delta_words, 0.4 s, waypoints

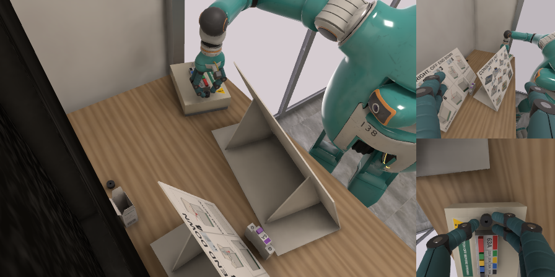R 42 650 713, 0 100 -1, -94 0 -33, 20, tips 0 -19 145, 12 18 146, -12 18 146. L 424 326 158, -71 40 58, 63 0 78, 126, tips 0 75 145, 12 -74 147, -12 -74 147. Base. Camera 739, 5 78 62, 100 -7 0

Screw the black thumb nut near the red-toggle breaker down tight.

R left 2 up 2 ccw 54 tipleft 1 open 1t500500500i500500500m500500500 L near 1 B500500500
